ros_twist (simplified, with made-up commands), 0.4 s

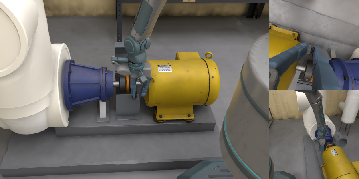R 486 350 320, 0 0 -100, -1 100 0, 22. Camera -378 422 1095, 75 -6 -66, -5 -100 3

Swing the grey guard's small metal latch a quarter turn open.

twist: {linear: {x: 0.001, y: -0.004, z: -0.014}, angular: {x: 0.00, y: 0.00, z: 0.00}}
gripper: {position: 0.000}
